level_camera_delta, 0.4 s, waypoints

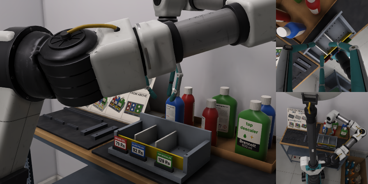R 84 232 835, -1 100 -1, -47 -1 -88, 50, tips 0 -31 200, 27 16 200, -27 16 199. Base. Camera 1232, 0 26 97, 100 0 0

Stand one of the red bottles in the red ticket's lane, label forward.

R618480531501434499499t500500500i500500500m500500500 B500500500
